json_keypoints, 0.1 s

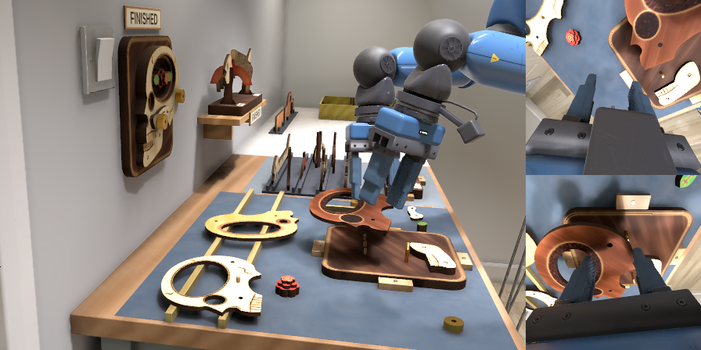R 411 108 92, -7 26 -96, -98 -21 1, 54. L 405 281 138, 27 6 -96, -72 -65 -25, 48. Camera 454 1082 371, 15 -95 -25, -99 -17 3
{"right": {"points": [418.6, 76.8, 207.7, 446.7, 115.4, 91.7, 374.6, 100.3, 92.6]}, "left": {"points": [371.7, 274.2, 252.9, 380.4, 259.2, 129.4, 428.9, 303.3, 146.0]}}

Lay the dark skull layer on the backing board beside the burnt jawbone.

{"right": {"points": [401.8, 87.7, 202.1, 420.5, 133.2, 87.4, 356.0, 109.3, 88.0]}, "left": {"points": [371.8, 274.2, 252.9, 380.4, 259.3, 129.4, 429.0, 303.3, 146.0]}}
